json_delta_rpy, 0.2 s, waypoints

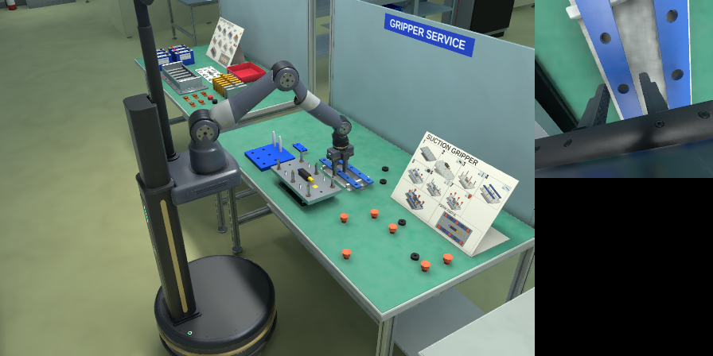R 600 -151 34, 0 0 -100, 100 1 0, 41. Base. Camera -440 -1590 1140, 36 76 -54, 89 -46 -5

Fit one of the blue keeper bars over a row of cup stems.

{"arm": {"position": {"x": 0.0, "y": -0.3, "z": 0.3}, "rotation": {"roll": 0.0, "pitch": 0.1, "yaw": 0.0}, "grip": 0.03}, "base": {"forward": 0.0, "left": -0.1, "turn_left": 0.0}}
